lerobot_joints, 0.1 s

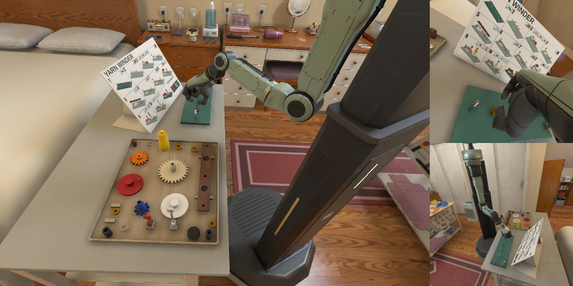R joints -20 -5 106 12 -65 -19, 494 208 69, 1 1 -100, 79 61 1, 10, tips 22 35 129, 23 77 131, 8 52 89, -13 49 79. Torso joints 713. Base. Camera -282 526 630, 62 -35 -70, -45 -89 5
{"j1.pos": -19.8, "j2.pos": -4.8, "j3.pos": 105.8, "j4.pos": 11.6, "j5.pos": -64.9, "j6.pos": -19.2, "grip.pos": 9, "thumb_x.pos": 21.8, "thumb_y.pos": 35.4, "thumb_z.pos": 129.0, "index_x.pos": 23.5, "index_y.pos": 76.8, "index_z.pos": 130.6, "middle_x.pos": 8.3, "middle_y.pos": 52.3, "middle_z.pos": 89.0, "ring_x.pos": -13.5, "ring_y.pos": 48.6, "ring_z.pos": 79.1, "t1.pos": 712.6, "forward.pos": 0.0, "left.pos": 0.0, "turn_left.pos": 0.0}

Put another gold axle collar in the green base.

{"j1.pos": -25.3, "j2.pos": -5.9, "j3.pos": 110.8, "j4.pos": 9.3, "j5.pos": -68.1, "j6.pos": -14.8, "grip.pos": 9, "thumb_x.pos": 21.9, "thumb_y.pos": 35.5, "thumb_z.pos": 129.0, "index_x.pos": 23.5, "index_y.pos": 76.8, "index_z.pos": 130.5, "middle_x.pos": 8.3, "middle_y.pos": 52.4, "middle_z.pos": 89.2, "ring_x.pos": -13.5, "ring_y.pos": 48.6, "ring_z.pos": 79.9, "t1.pos": 712.6, "forward.pos": 0.1, "left.pos": 0.0, "turn_left.pos": 0.0}
